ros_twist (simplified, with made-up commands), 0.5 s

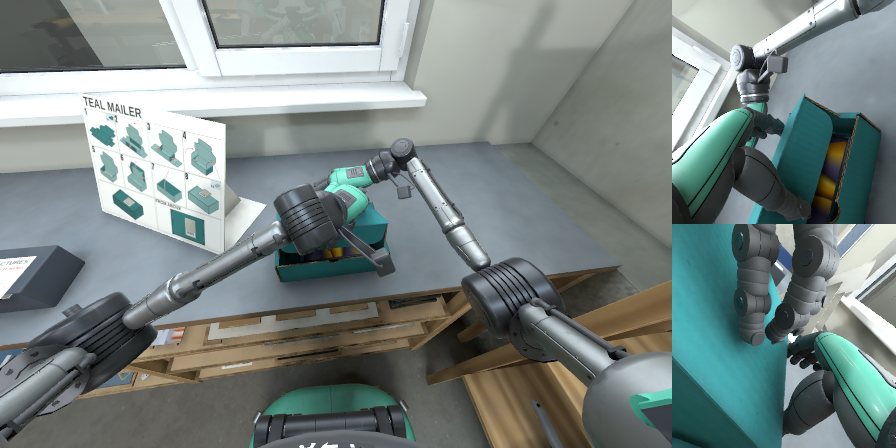R 569 -24 826, 1 35 -94, -6 94 35, 79, tips 15 0 124, 21 94 125, 4 94 125, -12 95 122, -28 94 107. L 453 -48 896, 30 5 -95, -76 61 -20, 96, tips 14 10 123, 21 -104 125, 4 -106 125, -13 -107 122, -28 -105 102. Base. Head -4 40. Camera 154 -5 1256, 64 -5 -76, -6 -100 1

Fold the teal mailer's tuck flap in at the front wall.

right_twist: {linear: {x: 0.000, y: 0.000, z: 0.000}, angular: {x: 0.00, y: 0.00, z: 0.00}}
right_gripper: {position: 0.080}
right_thumb: {thumb_x: 0.000, thumb_y: -0.002, thumb_z: 0.002}
right_index: {index_x: 0.000, index_y: 0.000, index_z: 0.000}
right_middle: {middle_x: 0.000, middle_y: 0.000, middle_z: 0.000}
right_ring: {ring_x: 0.000, ring_y: 0.000, ring_z: 0.000}
right_little: {little_x: 0.000, little_y: 0.000, little_z: 0.000}
left_twist: {linear: {x: 0.000, y: 0.000, z: 0.000}, angular: {x: 0.00, y: 0.00, z: 0.00}}
left_gripper: {position: 0.096}
left_thumb: {thumb_x: 0.004, thumb_y: 0.000, thumb_z: 0.000}
left_index: {index_x: 0.000, index_y: 0.000, index_z: 0.000}
left_middle: {middle_x: 0.000, middle_y: 0.000, middle_z: 0.000}
left_ring: {ring_x: 0.000, ring_y: 0.000, ring_z: 0.000}
left_little: {little_x: 0.000, little_y: 0.000, little_z: 0.000}
cmd_vel: {linear: {x: 0.000, y: 0.000}, angular: {z: 0.000}}
head: {pan: 0.00, tilt: 0.00}
